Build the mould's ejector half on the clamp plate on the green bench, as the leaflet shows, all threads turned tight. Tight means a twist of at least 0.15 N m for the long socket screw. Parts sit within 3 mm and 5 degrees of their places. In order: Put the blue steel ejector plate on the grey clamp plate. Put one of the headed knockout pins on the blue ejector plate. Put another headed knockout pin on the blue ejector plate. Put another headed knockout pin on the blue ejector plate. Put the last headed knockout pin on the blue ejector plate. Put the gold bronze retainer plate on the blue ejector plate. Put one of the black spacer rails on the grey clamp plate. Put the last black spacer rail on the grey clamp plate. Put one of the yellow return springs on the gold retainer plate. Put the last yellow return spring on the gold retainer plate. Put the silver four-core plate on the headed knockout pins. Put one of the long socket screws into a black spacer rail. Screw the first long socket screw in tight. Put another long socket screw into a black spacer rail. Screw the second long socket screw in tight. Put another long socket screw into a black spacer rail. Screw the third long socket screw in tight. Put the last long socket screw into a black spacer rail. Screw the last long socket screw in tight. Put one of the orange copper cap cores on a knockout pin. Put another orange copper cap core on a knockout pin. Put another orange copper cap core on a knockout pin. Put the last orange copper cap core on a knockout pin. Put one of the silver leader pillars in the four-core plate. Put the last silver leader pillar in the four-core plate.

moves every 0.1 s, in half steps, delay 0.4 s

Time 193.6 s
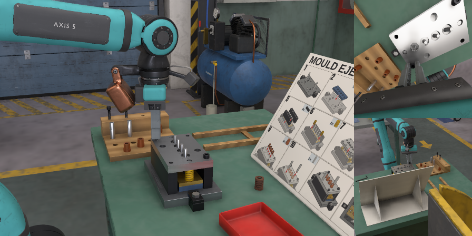C520 R486589453499600500494500400012

R499500501499636499500
R499500502500636500500
R500500500501636498500
R500500500500636498500
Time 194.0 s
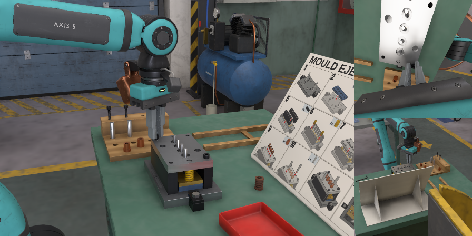C520 R486589453499600500422499437011

R498500500500636498500
R498500501499636498500
R498500501499636498500
R498500501499636498500
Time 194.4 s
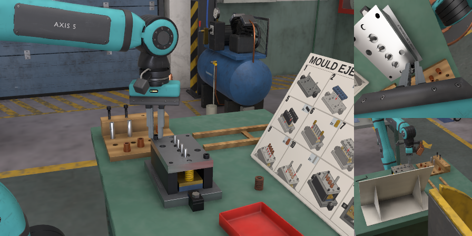C520 R486589453499600500400499505010

R499500502500636500500
R499500502500636500500
R500500500498636499500
R498500500498636500500
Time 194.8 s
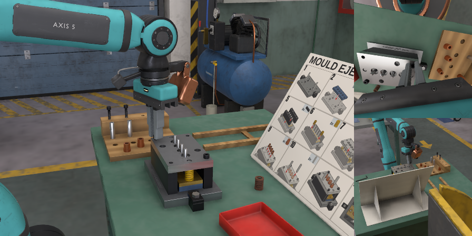C520 R486589453500600500445500584010

R498500500498636500500
R498500501498636501500
R498500501498636501500
R499500501500636500500
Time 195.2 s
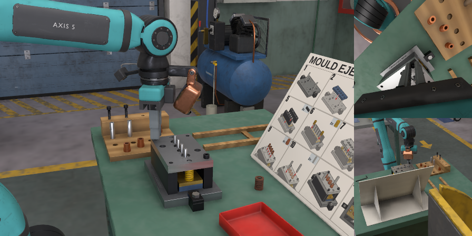C520 R486589453500600500525500597010

R499500502500636500500
R500500500500636500500
R498500500498636500500
R498500500498636500500
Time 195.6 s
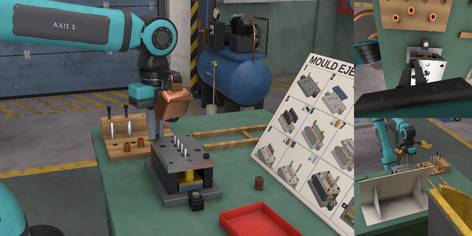C520 R486589453500600500589500546010

R498500500498628500500
R498500501500590500500
R498498501500546500500
hold
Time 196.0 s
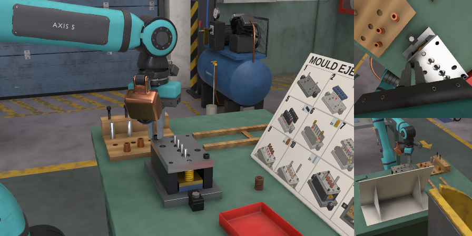C520 R486589453500600500594500465010

hold
hold
R499498502502452501510
R499498502502406501500
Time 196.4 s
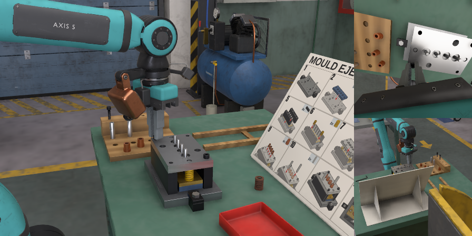C520 R486589453500600500565500424010

R499500501501372501500
R499500498500364500500
R499500498500364500500
R500498500500364500500
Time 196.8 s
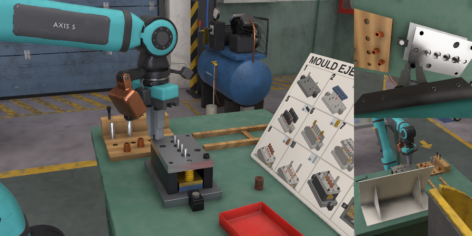C520 R486589453500600500569500428014

R500498500502364500500
R498498500502364500500
R498498499503364499500
R498498499501364498500
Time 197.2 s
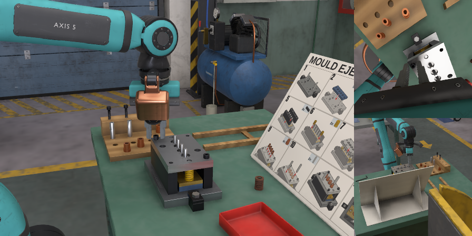C520 R486589454499600500600501499020

R500498500501364499500
R500498500500362500500
R498498501500362500500
R498500500500364500500
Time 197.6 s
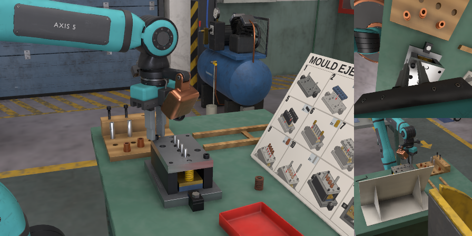C520 R486589454499600500568501574020

R498500500502364500500
R500498500502364501500
R500498500502364501500
R500498500500364500500
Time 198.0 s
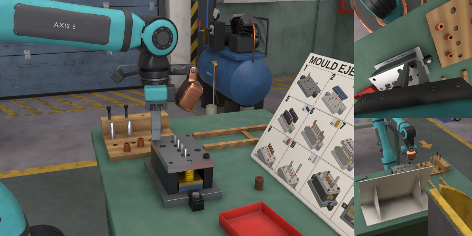C520 R486589454500600500480500598020

R499500498500364500500
R497498499501364502500
R498498500500364502500
R500498500502364502500
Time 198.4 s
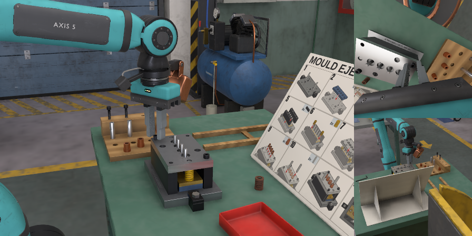C520 R486589454500600500414500551020

R500500500502364500500
R500500500502364501500
R500498500500364500500
R500498500500364500500
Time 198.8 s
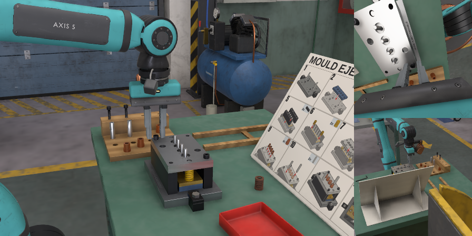C520 R486589454500600500405499470020

R500498500500364500500
R498498501500378500500
R498498500500456500500
R498498500500546500479
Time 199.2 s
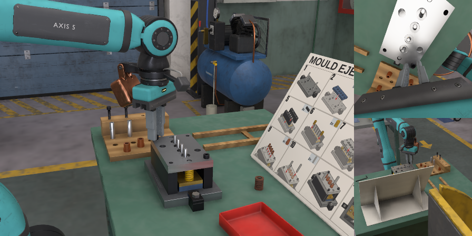C520 R486589454500600500458500409020

R498500500500610500500
R500500500498632500500
R498500500500636500500
R498500501500636500500
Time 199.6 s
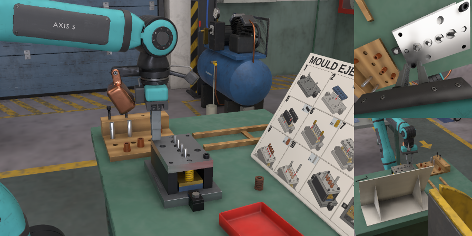C520 R486589454500600500515500401020

R498500501500636500500
R499500501500636500500
R500500500498636499500
R500500500498636499500
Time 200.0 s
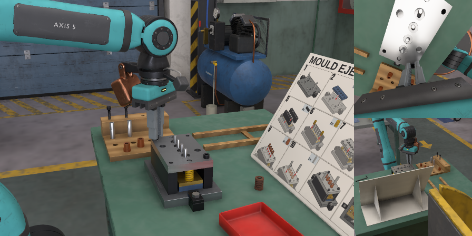C520 R486589453500600500438500422010

R500500500498636500500
R498500500500636498500
R498500500500636498500
R498500501499636498500
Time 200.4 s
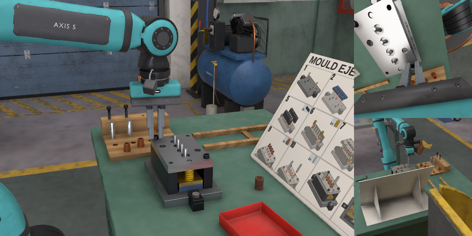C520 R486589453499600500400499494010

R498500501499636498500
R499500502498636499500
R499500502498636499500
R498500499498636499500
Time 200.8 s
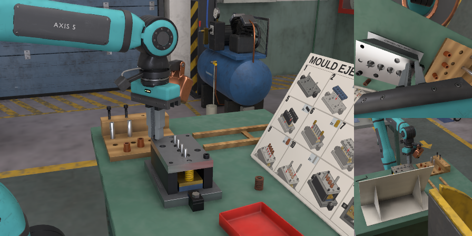C520 R486589453499600500428499570010

R498500500498636500500
R498500500498636500500
R498500501498636501500
R498500501500636500500
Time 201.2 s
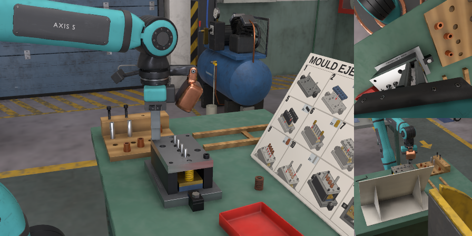C520 R486589453500600500504500600010

R499500501500636500500
R499500502498636499500
R499500502498636499500
R498500500498636500500
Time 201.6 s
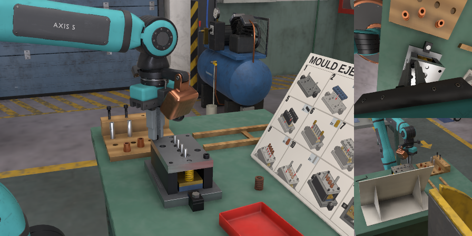C520 R486589453500600500570500572010

R498500500500636500500
R498500500500630500500
R498500501500590500500
R498500501501546502500
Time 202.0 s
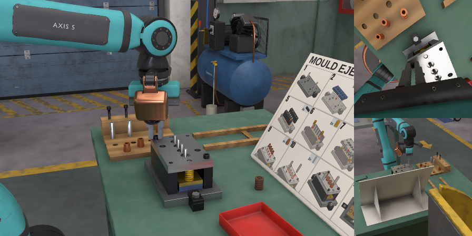C520 R486589453500600500599500486010

hold
hold
hold
R499500502500454500510
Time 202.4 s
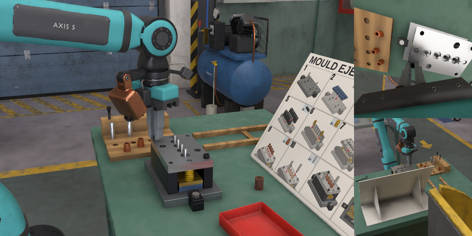C520 R486589453500600500570500428010

R499500502500406500500
R500498500500372500500
R499498498501364502500
R499498498503364501500
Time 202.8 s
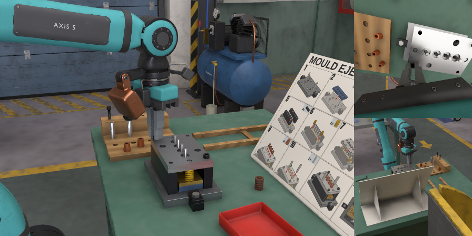C520 R486589453500600500566500425014

R498498500502364500500
R498498500502364500500
R498498500500364498500
R500498500500364500500
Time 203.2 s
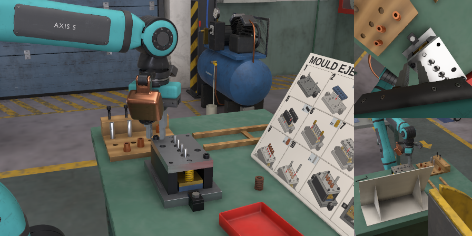C520 R486589454499600500599501490020

R500498500500364500500
R500500500500364500500
R500500500502364499500
R498498501502364499500
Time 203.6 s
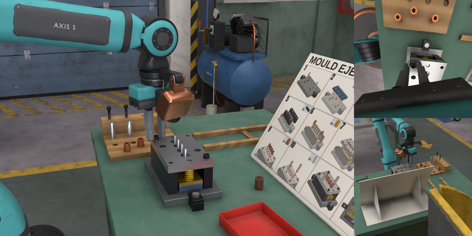C520 R486589454499600500581501559020

R498498500502364500500
R498498500502364500500
R498500499502366501500
R500498500500366500500
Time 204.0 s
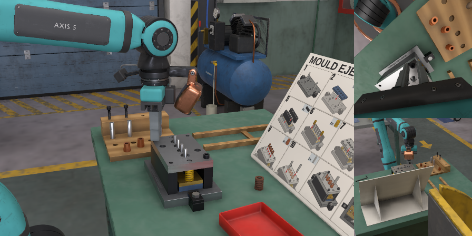C520 R486590454499600499511501599020

R500498500500364500500
R500498500500364500500
R499500498501364502500
R500500498500364502500
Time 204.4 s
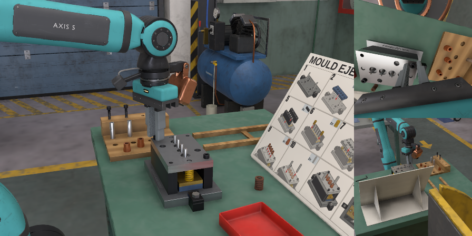C520 R486590454500600500426500568020

R500498500500364502500
R500498500502364500500
R497498501502364501500
R498498499500364500500
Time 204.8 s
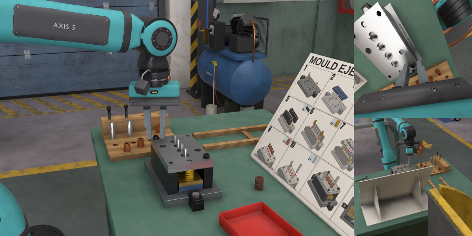C520 R486590454500600500400500491020

R499498501500364500500
R500498500500364500500
R500500500500380500500
R500500500500458500500
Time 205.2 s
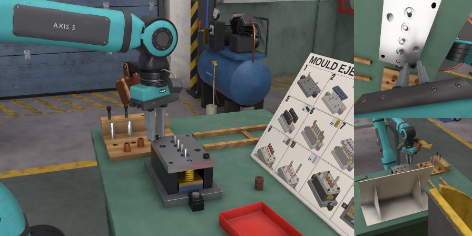C520 R486589454500600500440500420020

R498500500500546500479
R498498500500610500500
R498498500498632500500
R498498500500636500500
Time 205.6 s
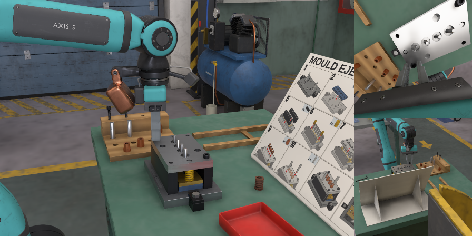C520 R486589454500600500507500400020

R498498501500636500500
R498498501500636500500
R499498501500636500500
R499498502500636500500
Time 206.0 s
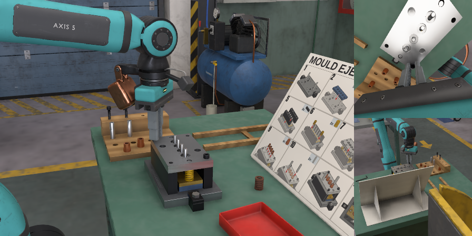C520 R486590453500600500464500407012

R500498500500636500500
R498498500500636498500
R498498500498636498500
R498498501498636499500
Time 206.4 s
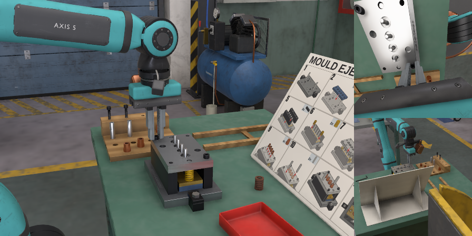C520 R486590453499600500403499474012

R498498501500636500500
R498498501500636500500
R499498502498636499500
R499498502498636499500
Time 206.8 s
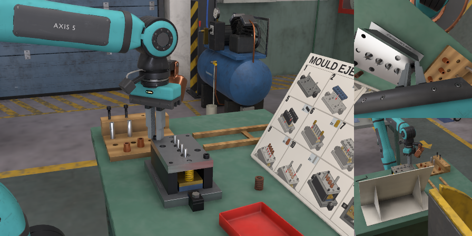C520 R486590453499600500416500554012

R500498500498636499500
R498498500500636500500
R498498500498636500500
R498498501497636499500
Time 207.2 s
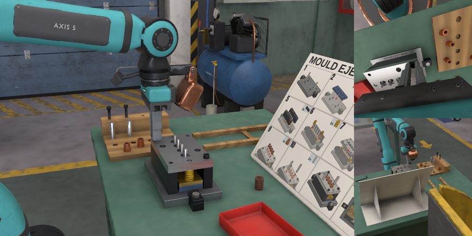C520 R486590453499600500484500599012

R498498501497636499500
R499498501499636499500
R499498502500636500500
R499498502500636500500
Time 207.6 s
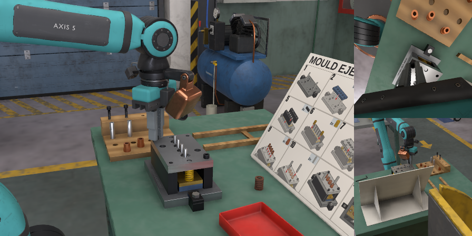C520 R486590453499600500554500584012

R498498500500636500500
R498498500500636500500
R498498500500628500500
R498498501500590500500
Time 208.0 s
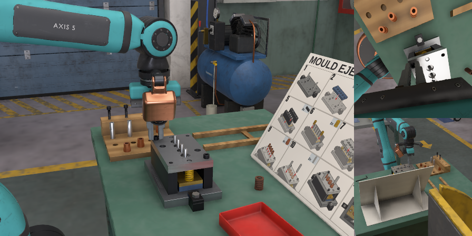C520 R486590453500600500600500506012

R498498501500546500500
hold
hold
hold
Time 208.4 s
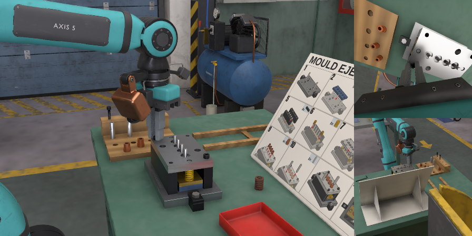C520 R486590453500600500574500432012

R499498502500454500510
R499498502500410500509
R500498500501376501500
R499498498501370502500
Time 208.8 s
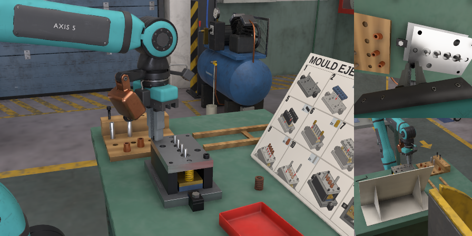C520 R486590453500600500565500424012

R499498498500368500500
R498498500500368500500
R498500500502368500500
R500500500502368500500
